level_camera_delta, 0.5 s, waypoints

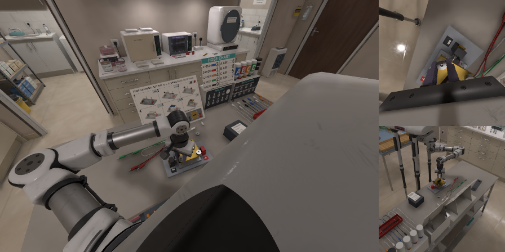R -37 508 314, 0 100 1, -93 -1 37, 22. Base. Camera 600, 0 69 72, 100 0 0

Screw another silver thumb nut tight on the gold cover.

R500500500500498500514 B500500500
